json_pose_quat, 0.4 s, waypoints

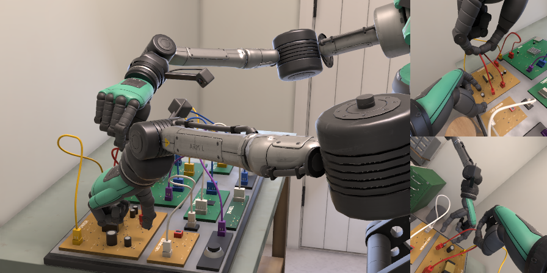R 549 175 178, 12 48 -87, -8 88 47, 0, tips 17 40 108, 19 53 109, 7 45 63, -11 43 56, -22 42 51. L 519 208 79, -8 -36 -93, -99 15 3, 22, tips 15 -21 124, 15 -72 125, 6 -43 74, -10 -40 66, -21 -39 60. Base. Camera 183 1012 514, 25 -91 -32, -97 -26 0
{"right": {"position": [0.549, 0.175, 0.178], "rotation": [0.068, -0.026, 0.967, 0.244], "gripper": 0.000, "thumb": [0.017, 0.040, 0.108], "index": [0.019, 0.053, 0.109], "middle": [0.007, 0.045, 0.063], "ring": [-0.011, 0.043, 0.056], "little": [-0.022, 0.042, 0.051]}, "left": {"position": [0.519, 0.208, 0.079], "rotation": [0.152, 0.643, -0.742, 0.112], "gripper": 0.022, "thumb": [0.015, -0.021, 0.124], "index": [0.015, -0.072, 0.125], "middle": [0.006, -0.043, 0.074], "ring": [-0.010, -0.040, 0.066], "little": [-0.021, -0.039, 0.060]}, "base": [0.000, 0.000, 0.000]}

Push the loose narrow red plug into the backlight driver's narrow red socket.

{"right": {"position": [0.549, 0.175, 0.177], "thumb": [0.019, 0.050, 0.102], "index": [0.020, 0.045, 0.104], "ring": [-0.011, 0.042, 0.056]}, "left": {"position": [0.517, 0.173, 0.068], "rotation": [0.183, 0.588, -0.784, 0.075], "gripper": 0.014, "thumb": [0.015, -0.026, 0.124], "index": [0.015, -0.065, 0.125], "middle": [0.006, -0.043, 0.075], "little": [-0.021, -0.039, 0.059]}}
